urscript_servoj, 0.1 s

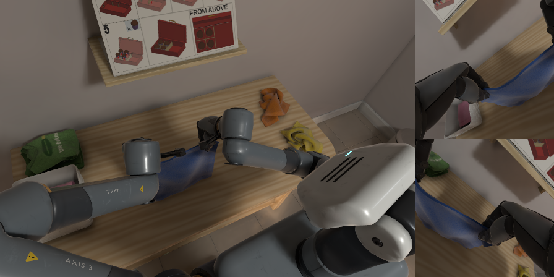R joints 32 29 -43 133 19 -113 63, 464 -54 1048, -8 1 -100, 100 -1 -8, 0, tips 17 37 124, 24 50 125, 6 51 126, -13 48 121. L joints 135 74 -146 144 49 -44 106, 472 144 1051, -6 0 -100, -100 2 6, 0, tips 15 -45 123, 24 -54 126, 6 -54 127, -13 -47 121. Torso joints 709. Base. Camera 66 227 1757, 48 -34 -81, -46 -88 10
servoj([0.5616, 0.5021, -0.7431, 2.3300, 0.3352, -1.9695, 1.1083]) # right
rq_move(255) # right
set_thumb([0.017, 0.037, 0.124]) # right
set_index([0.024, 0.050, 0.125]) # right
set_middle([0.006, 0.051, 0.126]) # right
set_ring([-0.013, 0.048, 0.121]) # right
servoj([2.3541, 1.2901, -2.5554, 2.5110, 0.8510, -0.7723, 1.8492]) # left
rq_move(255) # left
set_thumb([0.015, -0.045, 0.123]) # left
set_index([0.024, -0.054, 0.126]) # left
set_middle([0.006, -0.054, 0.127]) # left
set_ring([-0.013, -0.047, 0.121]) # left
set_torso([0.709])
set_base([0.000, 0.000, 0.0000])

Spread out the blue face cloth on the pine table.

set_thumb([0.022, 0.076, 0.104]) # right
set_index([0.022, 0.027, 0.113]) # right
set_middle([0.006, 0.037, 0.118]) # right
set_ring([-0.012, 0.049, 0.121]) # right
servoj([2.3547, 1.2909, -2.5563, 2.5111, 0.8504, -0.7708, 1.8486]) # left
set_thumb([0.022, -0.080, 0.103]) # left
set_index([0.022, -0.028, 0.114]) # left
set_middle([0.006, -0.040, 0.119]) # left
set_base([0.000, 0.000, -0.0001])
